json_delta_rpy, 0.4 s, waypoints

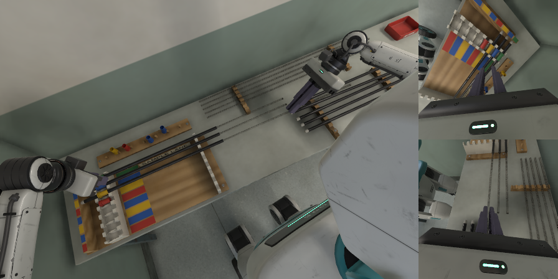R 426 -261 70, -6 67 -74, 97 -15 -21, 6. L 506 401 168, 20 -2 -98, 76 63 14, 20. Base. Camera 201 147 775, 37 -13 -92, -50 -86 -8

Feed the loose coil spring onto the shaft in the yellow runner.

{"right": {"position": {"x": 2.9, "y": 23.8, "z": 0.1}, "rotation": {"roll": 0.0, "pitch": 0.0, "yaw": -0.1}, "grip": 0.00}, "left": {"position": {"x": 0.0, "y": -0.1, "z": 0.0}, "rotation": {"roll": 0.1, "pitch": 0.0, "yaw": -0.1}}}
